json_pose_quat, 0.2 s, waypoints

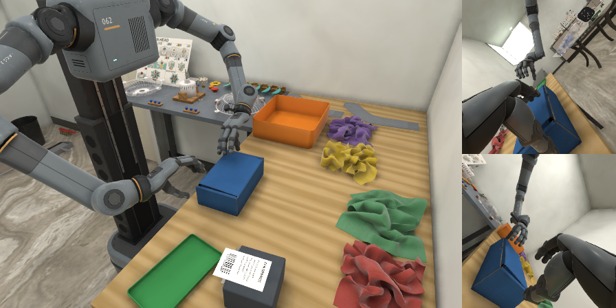R 482 -214 148, 43 60 -67, 2 74 67, 59, tips 17 4 124, 26 77 125, 6 81 125, -16 82 121. L 464 44 94, 19 -41 -89, 2 91 -42, 96, tips 17 13 122, 29 -104 124, 6 -107 125, -18 -107 121. Base. Camera 894 -687 639, -42 72 -55, 88 48 -4
{"right": {"position": [0.482, -0.214, 0.148], "rotation": [0.203, 0.087, 0.911, 0.349], "gripper": 0.059, "thumb": [0.017, 0.004, 0.124], "index": [0.026, 0.077, 0.125], "middle": [0.006, 0.081, 0.125], "ring": [-0.016, 0.082, 0.121]}, "left": {"position": [0.464, 0.044, 0.094], "rotation": [0.093, -0.010, 0.972, -0.214], "gripper": 0.096, "thumb": [0.017, 0.013, 0.122], "index": [0.029, -0.104, 0.124], "middle": [0.006, -0.107, 0.125], "ring": [-0.018, -0.107, 0.121]}, "base": [0.000, 0.000, 0.000]}

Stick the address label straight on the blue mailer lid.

{"right": {"position": [0.497, -0.236, 0.149], "rotation": [0.220, 0.166, 0.895, 0.351], "gripper": 0.041, "thumb": [0.016, 0.015, 0.124], "index": [0.025, 0.071, 0.125], "middle": [0.006, 0.070, 0.125], "ring": [-0.015, 0.070, 0.121]}, "left": {"position": [0.469, 0.042, 0.097], "rotation": [0.070, -0.026, 0.980, -0.183], "index": [0.029, -0.106, 0.123], "middle": [0.006, -0.108, 0.125]}}
